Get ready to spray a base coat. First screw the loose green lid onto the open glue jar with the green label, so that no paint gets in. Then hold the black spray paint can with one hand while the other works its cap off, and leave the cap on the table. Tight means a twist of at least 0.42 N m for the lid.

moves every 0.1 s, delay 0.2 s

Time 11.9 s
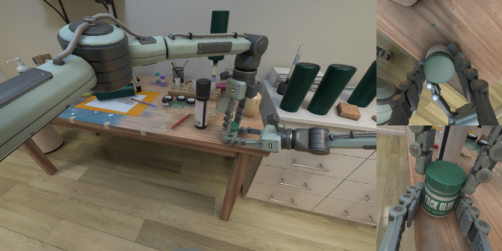C537 R540591354421534551554500584049e633521270 L540578355500600500582500557047e467515311

L501502500499553500500e501505501
L501502500499552501500
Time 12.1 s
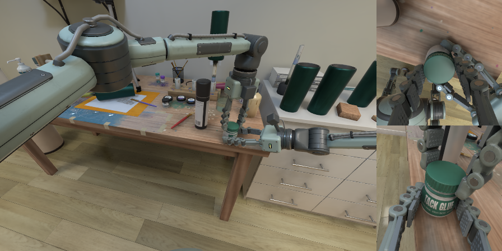C537 R540591354421534551554500584049e633521270 L540578355500600500598500520047e467515311

L501502499500550501500
L501502499500541500500e499503501
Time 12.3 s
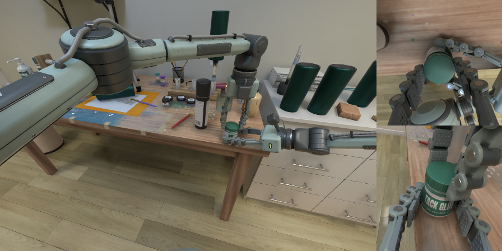C537 R540591354421534551554500584049e633521270 L540578355500600500598500481047e467516312

L501502500500529500500
L501502500500516500500
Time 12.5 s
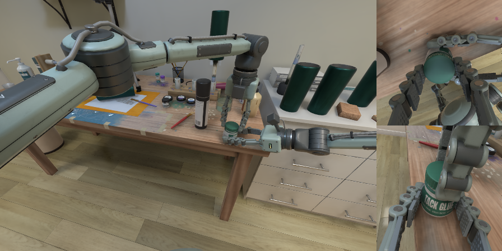C537 R540591354421534551554500584049e633521270 L540578355500600500585500448047e467517312

hold
hold
